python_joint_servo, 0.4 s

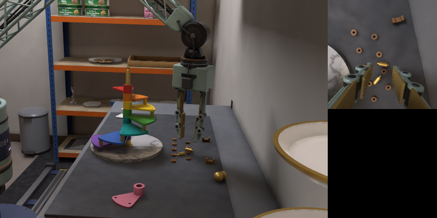R joints 14 47 80 0 53 100, 908 -217 861, -2 0 -100, 92 -40 -1, 47. Torso joints 19. Base. Camera 853 -1413 1293, -3 96 -28, 100 4 3
arm.servo_j([0.240, 0.829, 1.402, -0.005, 0.925, 1.742])
arm.gripper.move(0.047)
torso.move(0.019)
base.move(0.000, 0.000, 0.000)

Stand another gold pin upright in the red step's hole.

arm.servo_j([0.237, 0.830, 1.414, 0.001, 0.897, 1.768])
